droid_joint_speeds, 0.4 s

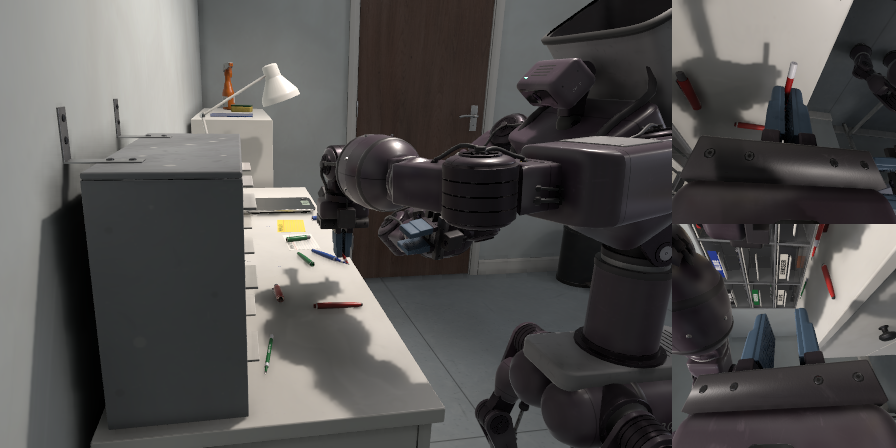R joints 77 28 -64 130 -32 -91 -38, 598 68 109, 96 27 -10, -2 -26 -96, 26. L joints 116 44 -75 93 87 -88 -15, 714 -2 70, 0 0 -100, -100 0 0, 5. Torso joints 87. Camera 911 946 392, -18 -95 -27, -98 18 2

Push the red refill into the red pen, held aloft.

[0.00, 0.00, 0.00, 0.00, 0.00, 0.00, 0.00, 0.73, 0.01, 0.15, 0.04, 0.10, 0.06, -0.05, 1.53, 1.00, 0.002]
